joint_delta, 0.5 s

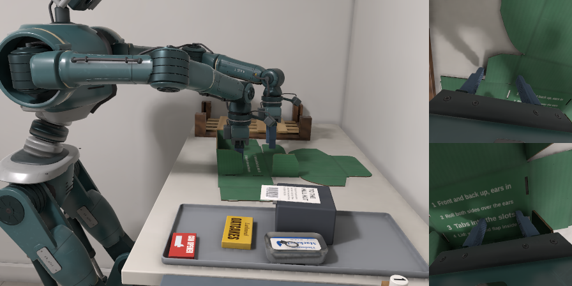R joints 93 6 -109 70 -81 73 -122, 512 1 15, 0 0 -100, 7 -100 0, 65. L joints 88 23 -99 52 -82 78 -148, 614 192 30, 2 -7 -100, 7 -100 7, 70. Torso joints 382. Base. Camera 519 -1149 410, -6 96 -28, 100 7 2

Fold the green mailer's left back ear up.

R488495496489499495490501 L488507532495531485482500 B500500500
